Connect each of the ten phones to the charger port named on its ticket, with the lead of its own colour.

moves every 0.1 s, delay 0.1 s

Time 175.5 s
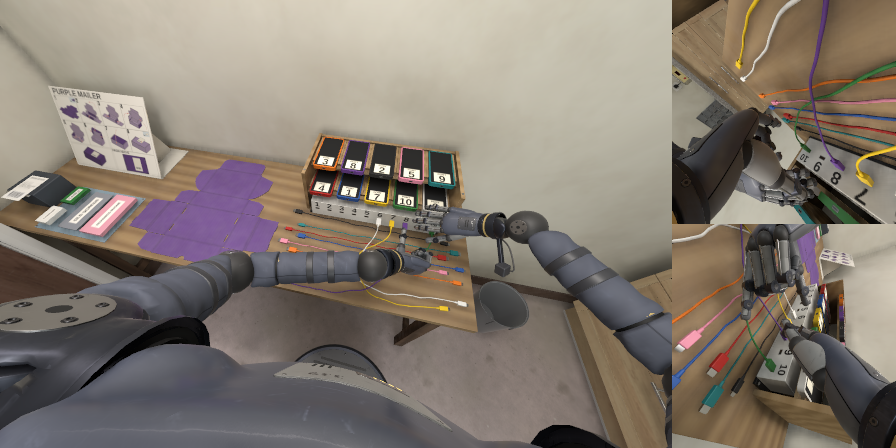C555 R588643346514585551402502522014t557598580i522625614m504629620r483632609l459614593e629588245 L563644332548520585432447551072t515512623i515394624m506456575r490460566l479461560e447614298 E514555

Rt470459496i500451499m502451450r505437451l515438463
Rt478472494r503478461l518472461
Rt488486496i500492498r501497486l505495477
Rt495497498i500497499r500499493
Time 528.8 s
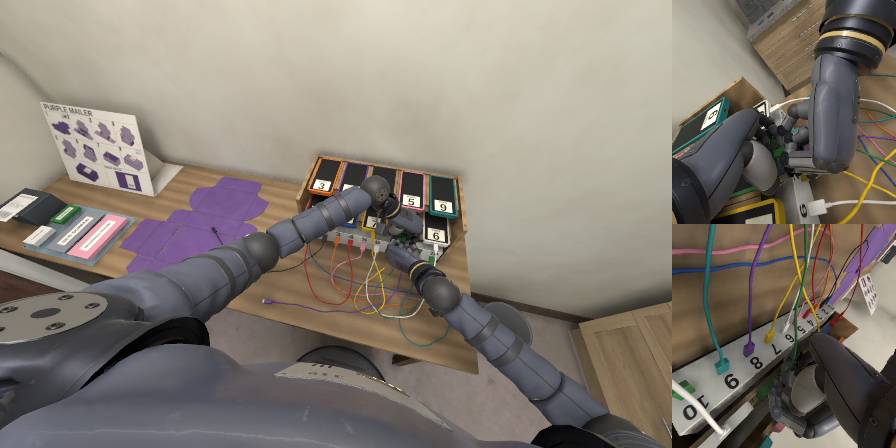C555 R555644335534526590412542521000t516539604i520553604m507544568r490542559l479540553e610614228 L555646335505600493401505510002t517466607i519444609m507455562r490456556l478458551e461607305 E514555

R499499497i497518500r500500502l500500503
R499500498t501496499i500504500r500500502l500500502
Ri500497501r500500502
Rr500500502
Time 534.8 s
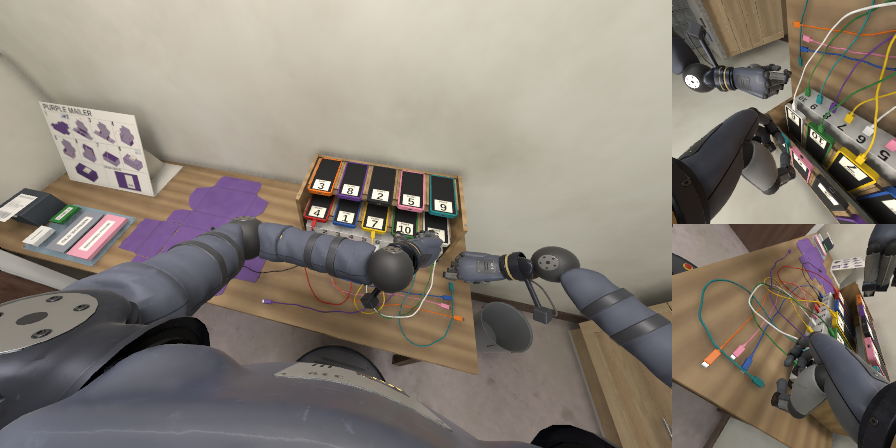C555 R592652309505598521401502516010t517529606i518564608m506544575r490540566l478539560e634585227 L549617323501545589408465519005t518468606i518438608m506457574r490460566l478461560e455601312 E514555

R511522499490499506500 L499496495510505502500
R508514499493499504500 L499496497508504501500
R504507499496500502500 L499498498505503500500
L500499499
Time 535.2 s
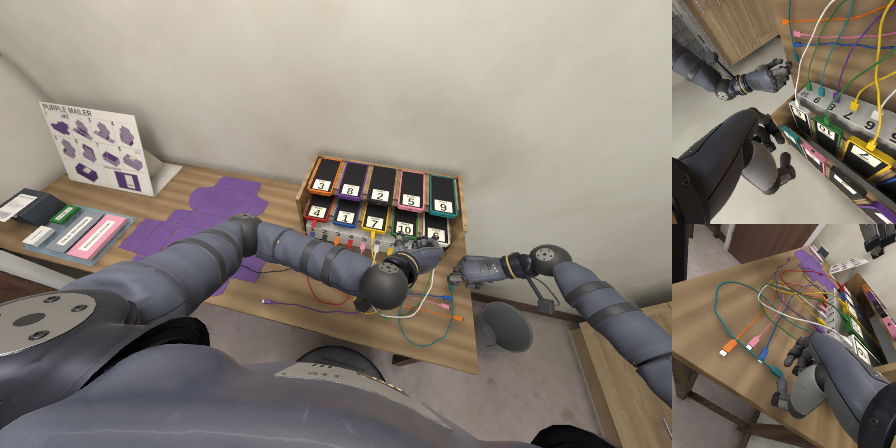C555 R598663308493600502401493515010t517529606i518564608m506544575r490540566l478539560e630591233 L549614321509528596412458520005t518468606i518438608m506457574r490460566l478461560e454600313 E514555

R500500500
hold
R499501501
R495504502
R491507503500501500500
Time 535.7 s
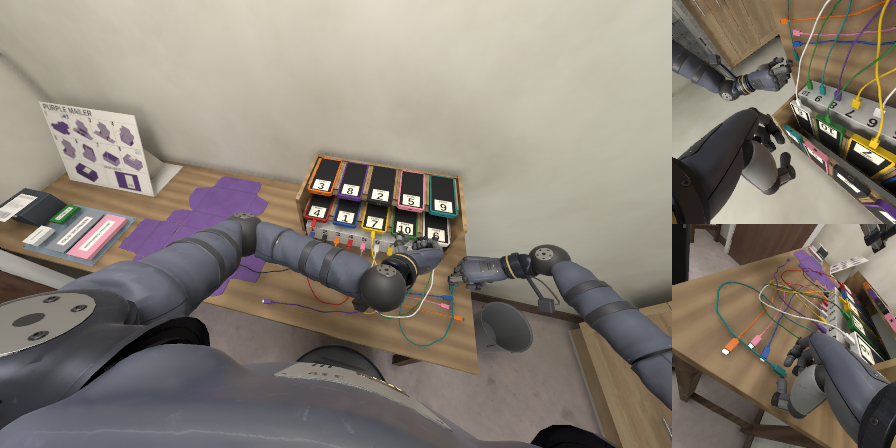C555 R598664308493600501401493516010t517529606i518564608m506544575r490540566l478539560e630592234 L550614320510526596412458521005t518468606i518438608m506457574r490460566l478461560e454600313 E514555

R489511503500502500500
R491514503
R495513501
R498511500
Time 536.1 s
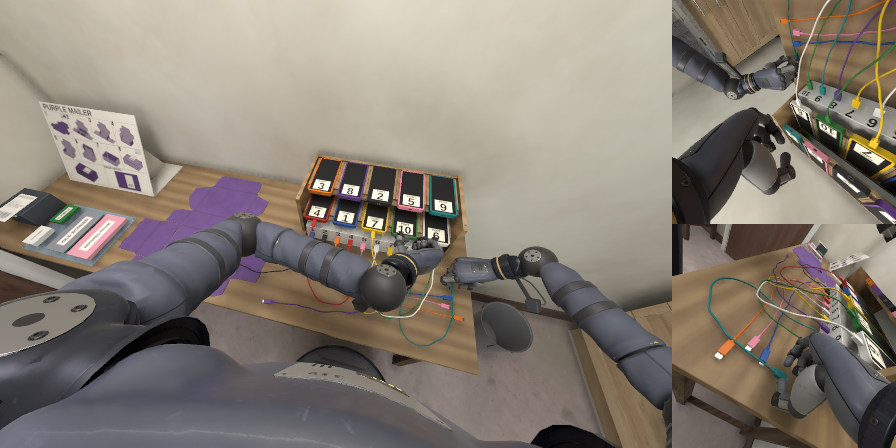C555 R594668310493600501402493517010t517529606i518564608m506544575r490540566l478539560e628594235 L550614320510526596412458521005t518468606i518438608m506457574r490460566l478461560e454600313 E514555

R499508500
R500507500
R500504500
hold
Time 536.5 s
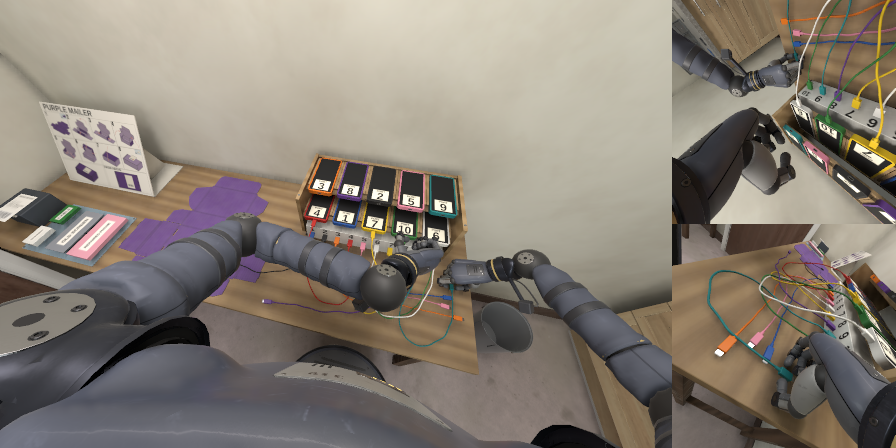C555 R594671310493600501402493517010t517529606i518564608m506544575r490540566l478539560e626596236 L550614320510526596412458521005t518468606i518438608m506457574r490460566l478461560e454600313 E514555

hold
R499503500500500500500t500503501i500496500
Rt500504501i500495500
Ri501495500
Rt500503501i500495500
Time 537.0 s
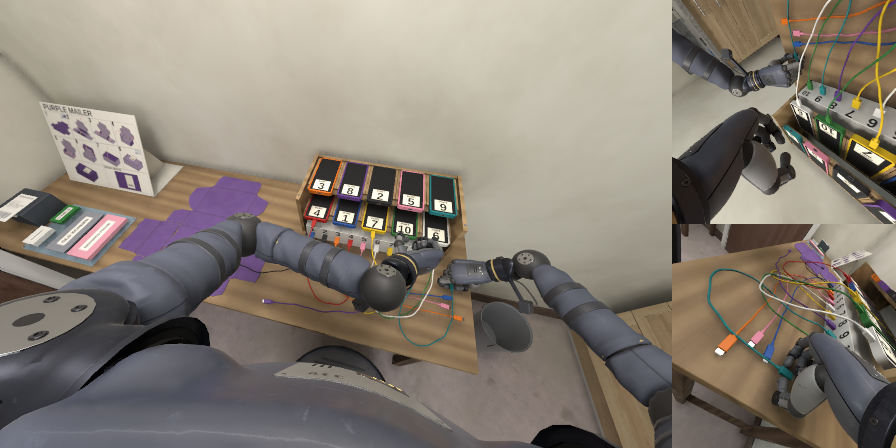C555 R594672310494600502402494518006t517531605i518562608m506544575r490540566l478539560e626596236 L550614320510526596412458521005t518468606i518438608m506457574r490460566l478461560e454600313 E514555

Ri500495500
Rt500502501i500495500
Rt500499500i500499499m500500499r500500499l500500499
R500503499t501501499i501498498m500500497r500500497l501500497
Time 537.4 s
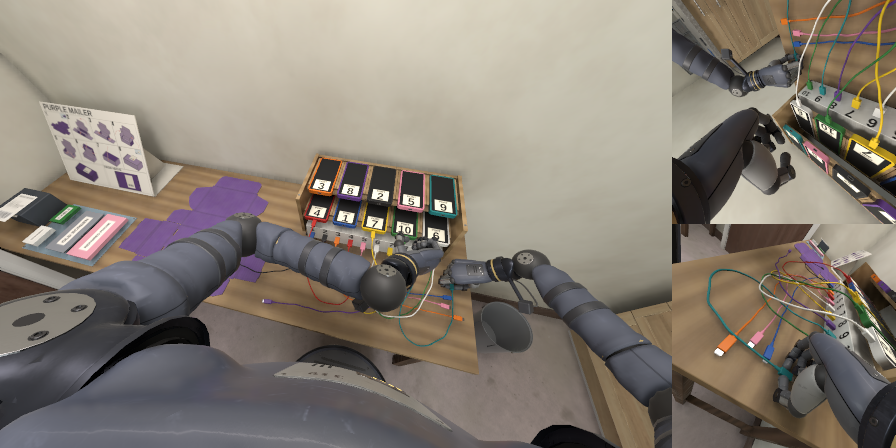C555 R594672310494600502402493518002t517534606i518558608m506544575r490540566l478539560e627596236 L550614320510526596412458521005t518468606i518438608m506457574r490460566l478461560e454600313 E514555

hold
Rt501503500i501496499m500500497r500500497l501500497
Ri500496499m500500497r500500497
Rm500500497r500500497l500500498
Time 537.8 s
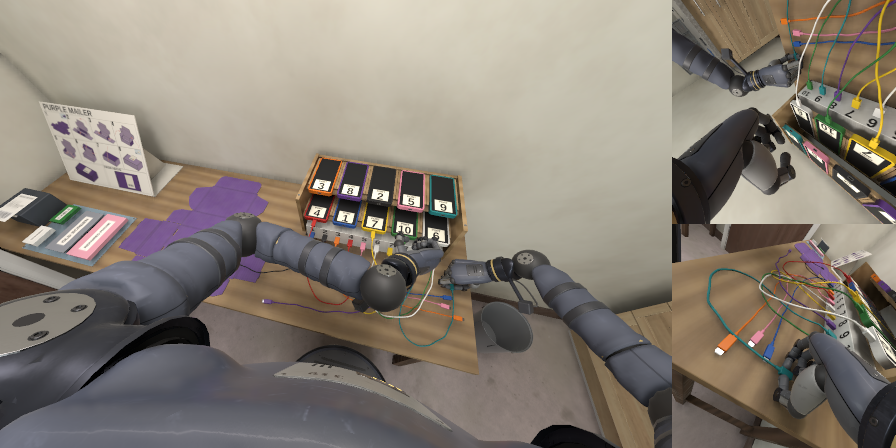C555 R594672310494600502402493518001t518534605i519558607m506544571r490540563l479539557e626596236 L550614320510526596412458521005t518468606i518438608m506457574r490460566l478461560e454600313 E514555

hold
Rm500500497r500501498l500501498
R499501499
R499498499m500500497r500501498l500501498
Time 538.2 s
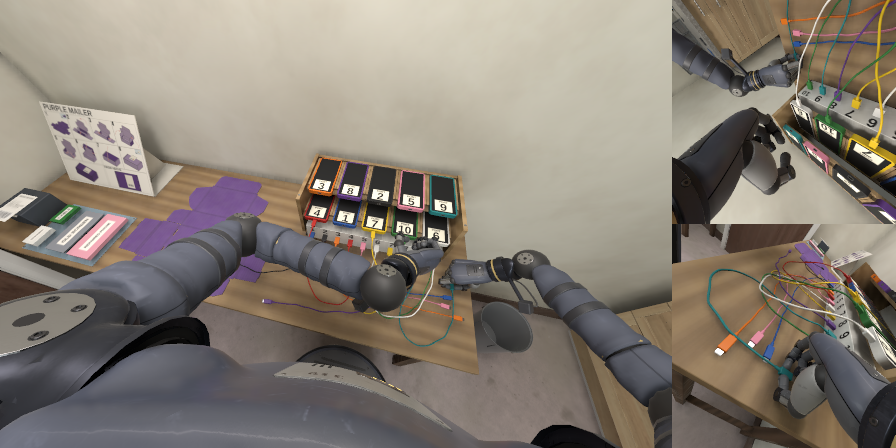C555 R594672310494600502402493517001t517534605i518557607m506544568r490540560l479540554e626596236 L550614320510526596412458521005t518468606i518438608m506457574r490460566l478461560e454600313 E514555

R499494499
R500491500
R500489500m500501499r499501499l500501499
R500489500
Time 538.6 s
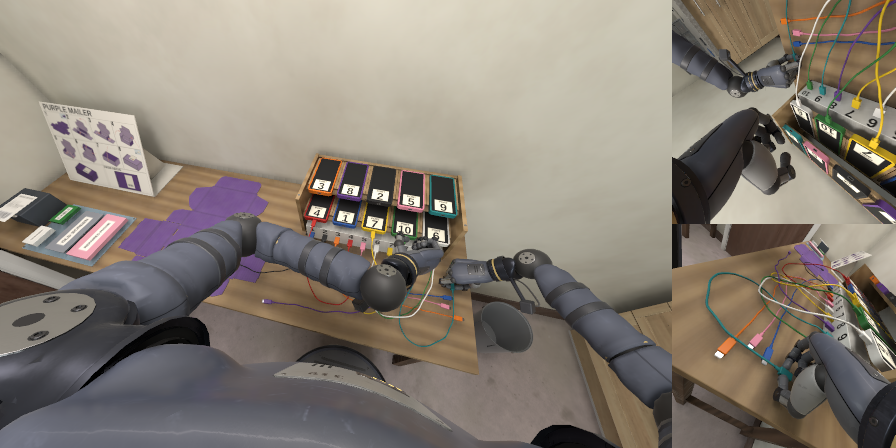C555 R593670309493600501402493517001t518534606i518557608m506544565r490541558l479541553e627595235 L550614320510526596412458521005t518468606i518438608m506457574r490460566l478461560e454600313 E514555

R500490500
hold
R500498500
hold
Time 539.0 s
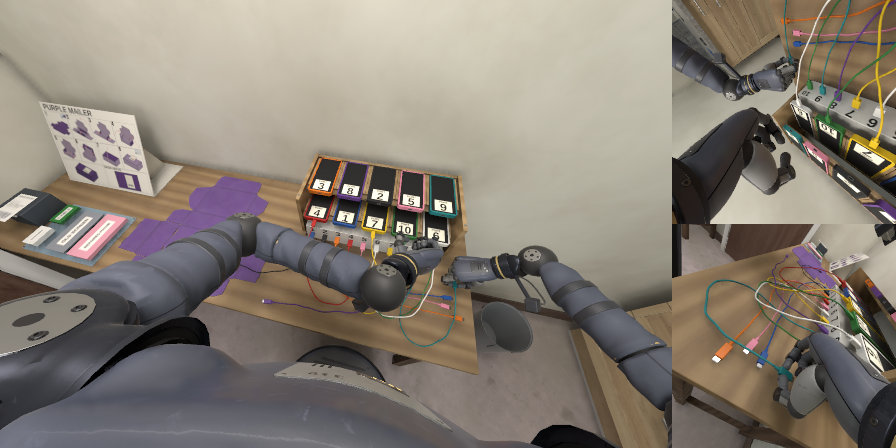C555 R593666310493600502402493517002t518534606i518557608m506545564r490542557l478542552e628594235 L550614320510526596412458521005t518468606i518438608m506457574r490460566l478461560e454600313 E514555

hold
R500492499t500507496i501492496m500500501r500500501l501499501
R499482497t501514492i503486491
R499469495499500500500t502519488i504482487r500501500
R498460494498501500500t502518490i504482487m500500499r500501498l500501499
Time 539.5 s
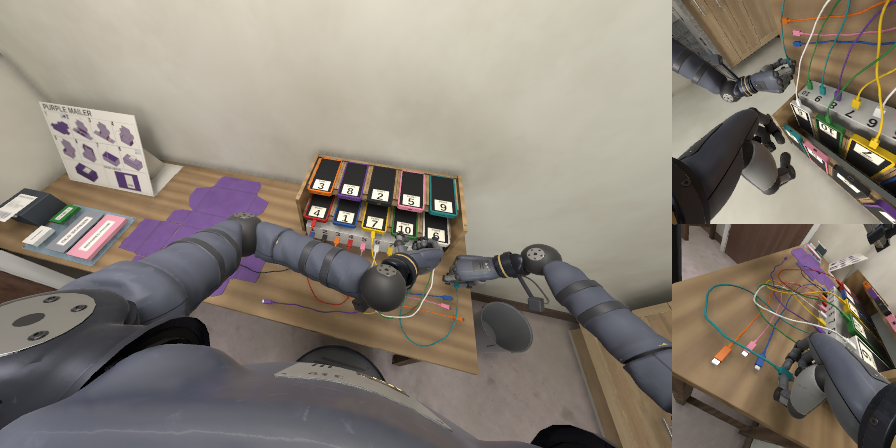C555 R593662309493600502402493517000t518535605i519557608m506545565r490542558l479541553e630592234 L550614320510526596412458521005t518468606i518438608m506457574r490460566l478461560e454600313 E514555

R497453496t502518491i504480487m500500498e514476493
R494451499498501500500l500501499
R490452506497501500500r500501499l500500499
R485455514496502500500 L501500501
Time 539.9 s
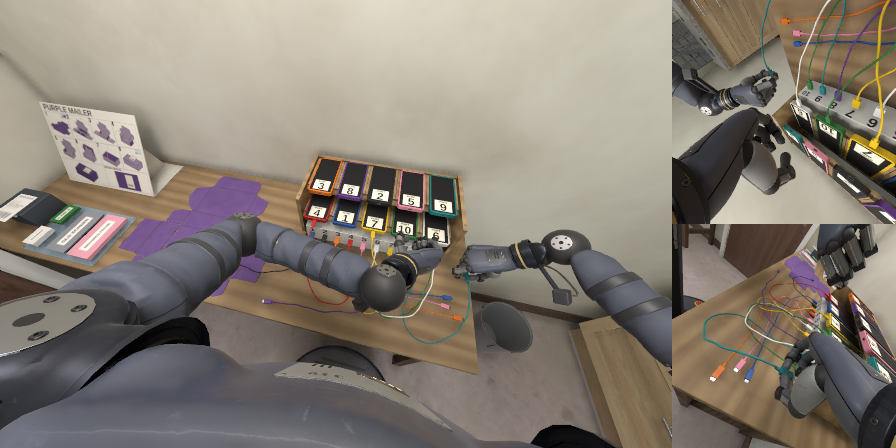C555 R592644307494600499402494519000t517537604i519556608m506545563r490542557l478542552e635583231 L550614320510526596412458521005t518468606i518438608m506457574r490460566l478461560e454600313 E514555

R481462524497502501500 L507501504
R480471530497501501500 L515502508
R480484535497501500500 L526505514
R481496537498501500500 L534506518500499501500
